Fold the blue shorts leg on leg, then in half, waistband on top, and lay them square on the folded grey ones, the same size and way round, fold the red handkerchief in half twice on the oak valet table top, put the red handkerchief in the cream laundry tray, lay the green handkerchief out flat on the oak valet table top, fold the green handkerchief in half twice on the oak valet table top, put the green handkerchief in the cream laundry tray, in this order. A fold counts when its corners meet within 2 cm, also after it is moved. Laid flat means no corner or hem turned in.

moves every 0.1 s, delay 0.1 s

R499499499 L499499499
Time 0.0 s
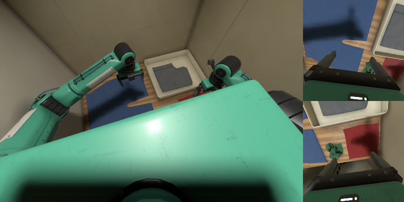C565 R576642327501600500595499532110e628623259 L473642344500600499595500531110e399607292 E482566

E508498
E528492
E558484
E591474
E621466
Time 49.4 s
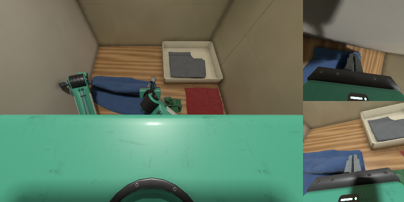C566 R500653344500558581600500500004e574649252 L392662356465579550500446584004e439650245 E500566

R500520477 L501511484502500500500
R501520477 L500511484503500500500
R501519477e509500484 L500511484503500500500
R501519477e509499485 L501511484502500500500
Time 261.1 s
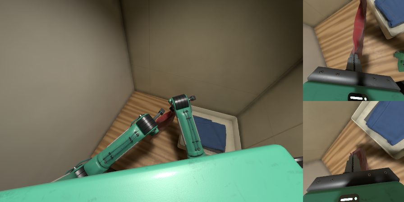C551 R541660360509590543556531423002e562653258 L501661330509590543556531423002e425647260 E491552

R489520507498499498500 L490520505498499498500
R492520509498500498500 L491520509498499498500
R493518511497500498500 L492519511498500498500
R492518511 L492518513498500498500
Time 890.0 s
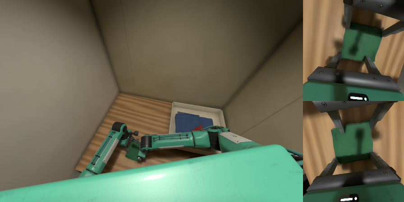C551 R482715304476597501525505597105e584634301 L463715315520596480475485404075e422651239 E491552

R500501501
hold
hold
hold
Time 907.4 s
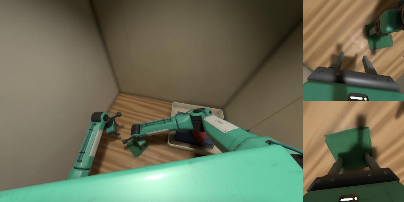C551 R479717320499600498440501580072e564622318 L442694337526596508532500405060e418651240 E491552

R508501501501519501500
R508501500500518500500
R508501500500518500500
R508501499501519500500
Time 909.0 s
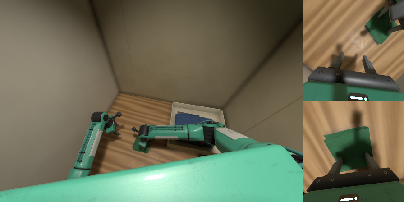C551 R490717319498600501545501589072e579633304 L442694337526596508532500405060e418651240 E491552

R506501493500519500500
R505501493501519500500
R504501493501518500500
R504501493500518500500
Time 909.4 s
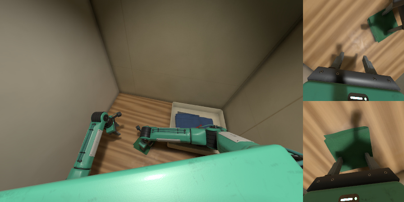C551 R492717317498600501567501575072e582636299 L442694337526596508532500405060e418651240 E491552

R504501492500519499500
R504501492500519499500
R503501492501519500500
R503501492501519500500
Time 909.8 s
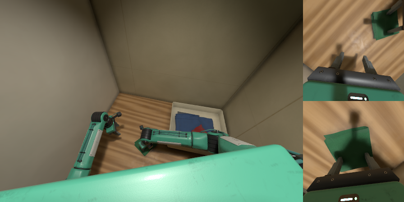C551 R494717314499600501584501554072e583639294 L442694337526596508532500405060e418651240 E491552

R502501491500519500500
R502501492500517499500
R501501494500511499500
hold
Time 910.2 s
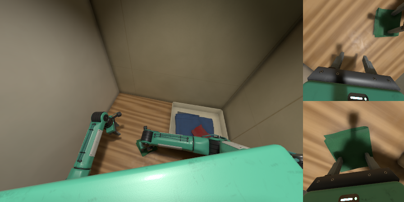C551 R495717312499600501594501534072e583641290 L442694337526596508532500405060e418651240 E491552

hold
hold
R501501498501503500500
R501501496501507500500
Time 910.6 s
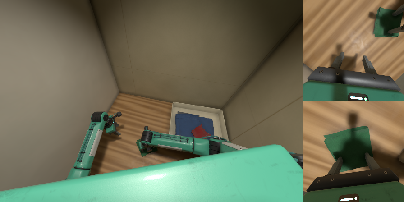C551 R495717311499600502596501529072e583642288 L442694337526596508532500405060e418651240 E491552

R500500494501512499500
R500501492501516499500
R499501491500518499500
R499501492500518500500
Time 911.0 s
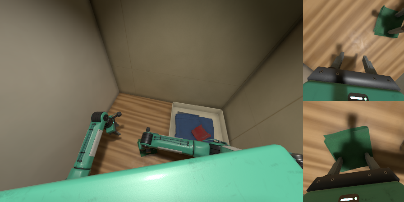C551 R495717309500600502600500508072e583644283 L442694337526596508532500405060e418651240 E491552

R498501492500518500500
R499501492501518500500
R498501491500517499500
R498501492500516499500
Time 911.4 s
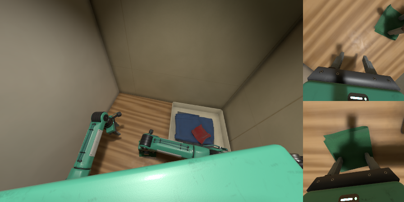C551 R494717306500600502599500483072e581647277 L442694337526596508532500405060e418651240 E491552

R497501492500514500500
R497501492500512500500
R496501491500511499500
R496501490500511499500
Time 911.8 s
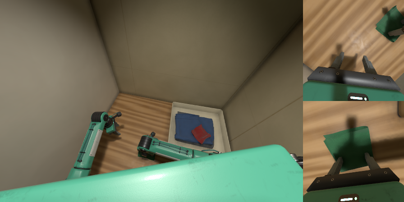C551 R493717303501600502594500465072e579649272 L442694337526596508532500405060e418651240 E491552

R495501488500509500500
R494501486500506500500
R493501484500504499500
R492501481
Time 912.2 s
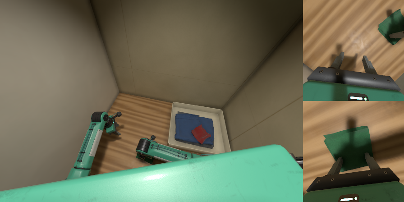C551 R490717298501600502590500456072e577650268 L442694337526596508532500405060e418651240 E491552

R491501479
R491501477
R490502476
R490501477
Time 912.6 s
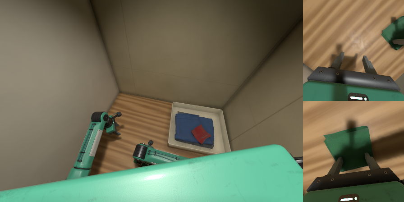C551 R487717291501600502589500455072e575651264 L442694337526596508532500405060e418651240 E491552

R490501476500499500500
R490502476
R490502476
R490501476
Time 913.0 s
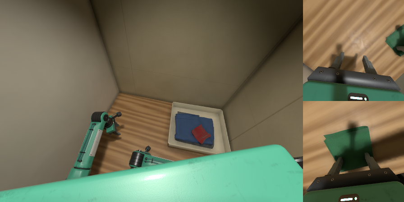C551 R482717281501600503590501456072e572653258 L442694337526596508532500405060e418651241 E491552

R490501476
R490502478
R492501480
R493501481
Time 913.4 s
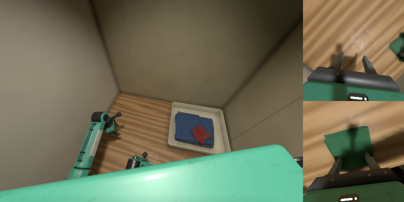C551 R478717274501600503590501456072e569653255 L442694337526596508532500405060e418651241 E491552

R494501483
R495501486
R496501489
R497501492
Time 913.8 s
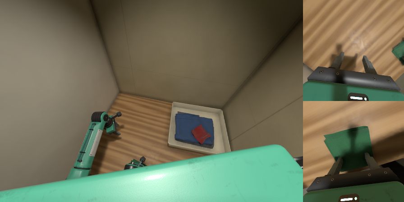C551 R476717268501600503590500456072e566654251 L442694337526596508532500405060e418651241 E491552

R498501494
hold
hold
hold
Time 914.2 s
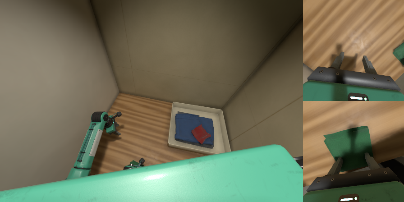C551 R475717267501600503590500456072e566654250 L442694337526596508532500405060e418651241 E491552

R500501498
R499501495499500499500
R498501492
R497501490
R497501489
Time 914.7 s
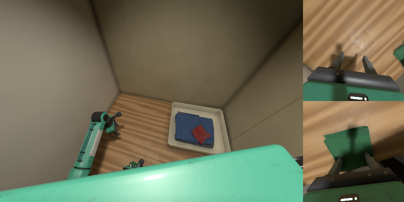C551 R474717264501600502590500456072e565654249 L442694337526596508532500405060e418651241 E491552

R496501488
R496501488
R496501489
R497501491
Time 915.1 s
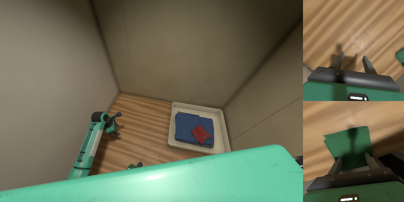C551 R472717261501600502590500456072e563654247 L442694337526596508532500405060e418651241 E491552

R498501493
R499501495
hold
hold
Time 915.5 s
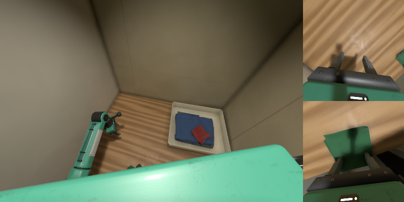C551 R471717259501600502590500456072e562654245 L442694337526596508532500405060e418651241 E491552

R501501498
hold
R500501497
R500501496
R499501495
R499500494
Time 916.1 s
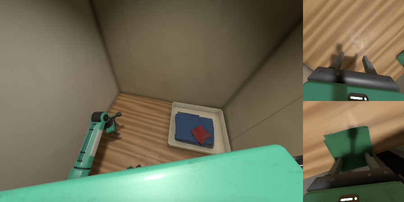C551 R471717258501600502590500456072e562654245 L442694337526596508532500405060e418651241 E491552

R499501494
R499501495
hold
hold
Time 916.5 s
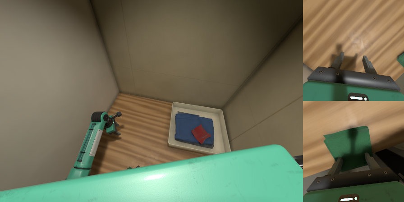C551 R470717256501600502590500456072e561654244 L442694337526596508532500405060e418651241 E491552

hold
R500497498
R500493498
R500487499
R501484501
